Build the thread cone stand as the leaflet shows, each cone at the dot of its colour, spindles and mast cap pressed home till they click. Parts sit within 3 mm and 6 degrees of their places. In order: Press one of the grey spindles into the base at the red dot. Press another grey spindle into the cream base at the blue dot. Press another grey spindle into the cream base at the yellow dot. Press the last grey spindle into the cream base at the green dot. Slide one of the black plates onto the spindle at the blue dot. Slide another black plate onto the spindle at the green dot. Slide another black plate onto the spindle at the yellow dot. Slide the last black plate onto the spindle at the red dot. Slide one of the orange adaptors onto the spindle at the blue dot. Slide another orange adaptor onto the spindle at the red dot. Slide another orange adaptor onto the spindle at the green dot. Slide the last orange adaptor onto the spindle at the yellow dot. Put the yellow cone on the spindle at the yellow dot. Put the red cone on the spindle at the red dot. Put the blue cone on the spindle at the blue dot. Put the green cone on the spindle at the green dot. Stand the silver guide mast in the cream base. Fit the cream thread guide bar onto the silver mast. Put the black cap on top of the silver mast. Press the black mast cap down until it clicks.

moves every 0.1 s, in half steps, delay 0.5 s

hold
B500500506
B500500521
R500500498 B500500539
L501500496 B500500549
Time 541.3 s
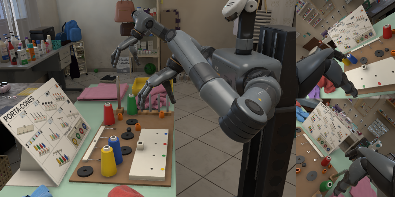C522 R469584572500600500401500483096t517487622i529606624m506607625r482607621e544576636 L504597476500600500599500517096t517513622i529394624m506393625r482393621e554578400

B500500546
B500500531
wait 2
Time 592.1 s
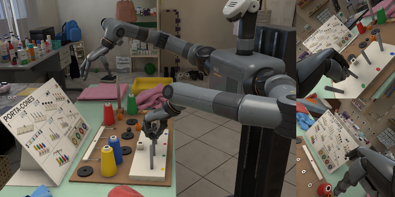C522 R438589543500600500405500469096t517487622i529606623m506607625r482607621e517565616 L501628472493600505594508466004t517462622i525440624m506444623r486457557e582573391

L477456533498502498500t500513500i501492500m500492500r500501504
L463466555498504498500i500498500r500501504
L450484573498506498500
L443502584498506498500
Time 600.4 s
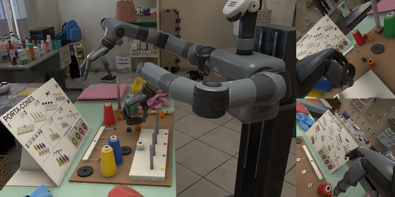C522 R438589543500600500405500469096t517487622i529606623m506607625r482607621e517565616 L485627511498600500597502474051t517488624i527420625m506420625r487458560e541572420

L549486508500524500500
L532508505500516500500
L514524502500508498500
L502524500
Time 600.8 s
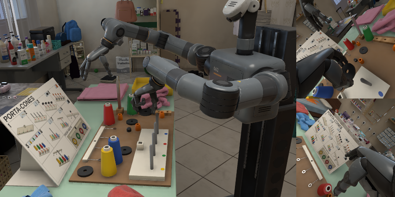C522 R438589543500600500405500469096t517487622i529606623m506607625r482607621e517565616 L496618513499600500586501449051t517488624i527420625m506420625r487458560e545570414

L500512502
L500504500
hold
hold
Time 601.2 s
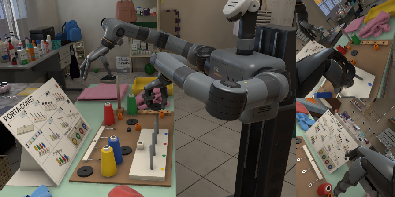C522 R438589543500600500405500469096t517487622i529606623m506607625r482607621e517565616 L505616514499600500577501436051t517488624i527420625m506420625r487458560e547571412

L500500500
hold
L502504500498500502500
L502508498495500503500
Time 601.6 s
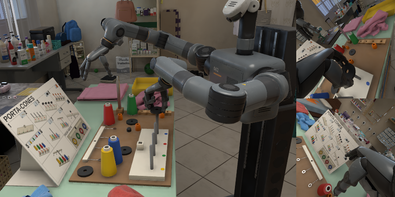C522 R438589543500600500405500469096t517487622i529606623m506607625r482607621e517565616 L505619515500600500576500435051t517488624i527420625m506420625r487458560e547572412

L502514498
L500520500498500502500
L500530500
L500542500
L502556500
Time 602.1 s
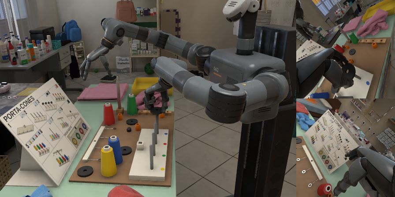C522 R438589543500600500405500469096t517487622i529606623m506607625r482607621e517565616 L505620514499600499576500435051t517488624i527420625m506420625r487458560e547572412

L500564500
L500566500
L500562500
L502552500
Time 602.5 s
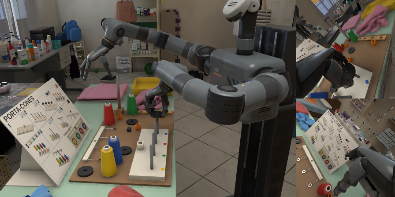C522 R438589543500600500405500469096t517487622i529606623m506607625r482607621e517565616 L505627514498600498576500435051t517488624i527420625m506420625r487458560e546575413

L502538500
L500522500
L500510500
hold
